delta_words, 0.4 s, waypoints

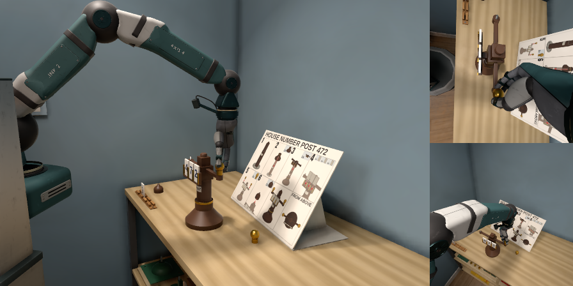R 14 243 896, -13 80 -59, 17 60 78, 20, tips 15 29 124, 24 63 125, 6 65 125. Base. Camera 1278, 0 19 98, 100 0 0

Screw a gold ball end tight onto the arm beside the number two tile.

R right 1 down 1 near 2 cw 51 close 17t504529488i498486495m499485494 B500500500
